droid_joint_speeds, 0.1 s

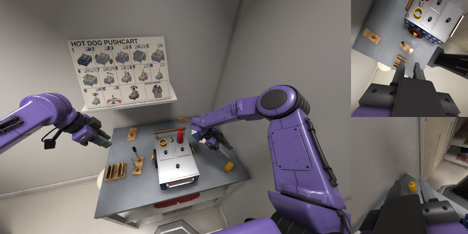R joints 120 23 25 96 76 126 -47, 385 -346 175, -61 -62 -50, -71 71 0, 51. L joints 102 66 95 115 -40 -101 12, 461 197 324, 11 -32 -94, -95 -32 0, 26. Torso joints 816. Base. Head -12 43. Camera 131 -17 717, 71 -15 -68, -21 -98 0

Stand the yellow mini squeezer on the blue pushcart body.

[-0.42, 0.01, 0.08, -0.25, 0.01, -0.20, 0.07, 0.46, 0.00, -0.01, 0.00, -0.01, -0.01, 0.00, 0.00, 0.73, 0.001, 0.000, 0.000, 0.00, 0.00, 0.00]
